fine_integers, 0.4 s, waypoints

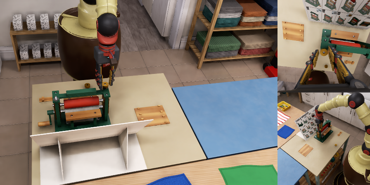R 549 -252 212, 0 -1 -100, -23 -97 1, 37. Base. Camera 1307 -782 1017, -53 51 -68, 62 78 11
54946,-25189,21189,31153,-3556,65,3706,0,0,0

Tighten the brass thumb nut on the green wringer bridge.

54942,-25194,21099,31317,-1837,51,3706,-10,-3,0
